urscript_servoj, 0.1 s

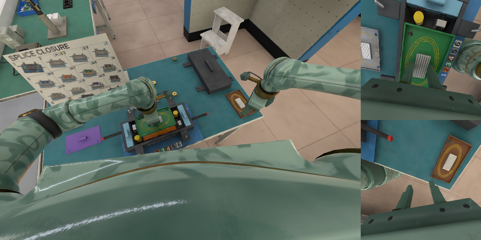R joints 69 74 -89 127 96 -90 31, 335 -324 146, 1 0 -100, 77 -64 1, 42. L joints 53 29 -76 118 96 -121 48, 334 86 115, 0 -1 -100, -97 -25 0, 31. Torso joints 401. Base. Camera 104 -6 614, 40 -4 -92, -10 -99 0
servoj([1.2080, 1.2974, -1.5504, 2.2124, 1.6787, -1.5690, 0.5470]) # right
rq_move(157) # right
servoj([0.9244, 0.5071, -1.3335, 2.0537, 1.6771, -2.1189, 0.8355]) # left
rq_move(183) # left
set_torso([0.401])
set_base([0.000, 0.000, 0.0000])

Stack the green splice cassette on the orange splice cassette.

servoj([0.9106, 0.5065, -1.3318, 2.0436, 1.6567, -2.1084, 0.8187]) # left
rq_move(255) # left
set_base([0.000, 0.000, -0.0004])
